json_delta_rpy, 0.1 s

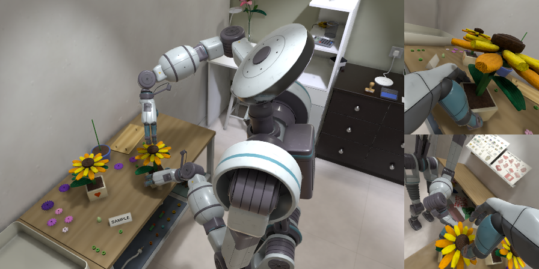R 555 -221 309, -1 0 -100, -31 95 0, 72, tips 21 12 154, 34 104 155, 9 104 155. L 553 -202 51, 54 -50 -67, -68 -73 0, 85, tips 20 -2 153, 29 -108 155, 5 -109 154. Base. Camera -23 796 1271, 24 -73 -64, -95 -31 0

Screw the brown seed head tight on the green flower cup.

{"left": {"position": {"x": -1.9, "y": -2.2, "z": -0.6}, "rotation": {"roll": 0.0, "pitch": -0.1, "yaw": 2.0}, "grip": 0.59, "thumb": {"thumb_x": 1.7, "thumb_y": 0.4, "thumb_z": 0.1}}}
